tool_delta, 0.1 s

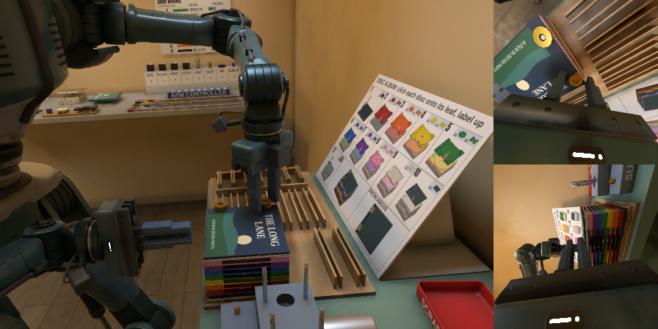R -112 313 481, 100 -1 7, 1 99 -11, 8. L 18 315 582, 0 100 0, 68 0 73, 38. Base. Camera 421, -2 39 92, 100 5 0

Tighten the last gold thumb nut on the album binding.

R500500500500500500501 L500500500500500500500 B500500500
